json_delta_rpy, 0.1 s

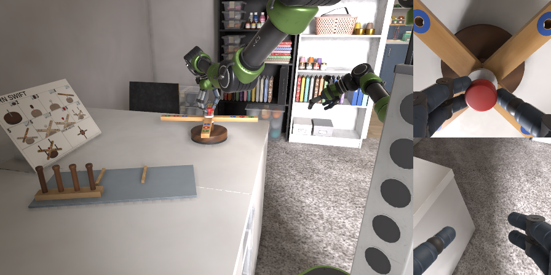R 482 -330 146, 68 -18 -71, -26 -97 0, 59, tips 0 -39 145, 12 37 146, -12 37 146. L 720 103 143, 0 2 -100, 13 -99 -2, 26, tips 0 22 144, 12 -20 146, -12 -21 146. Base. Camera -390 728 511, 81 -45 -37, -49 -87 -1

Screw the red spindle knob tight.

{"right": {"grip": 0.48}, "left": {"position": {"x": -0.3, "y": 0.0, "z": 0.3}, "rotation": {"roll": -0.3, "pitch": 0.0, "yaw": -5.8}, "grip": 0.09, "thumb": {"thumb_x": 0.0, "thumb_y": 6.9, "thumb_z": 3.0}, "index": {"index_x": 0.0, "index_y": -5.5, "index_z": 2.0}, "middle": {"middle_x": 0.0, "middle_y": -6.0, "middle_z": 2.0}}}
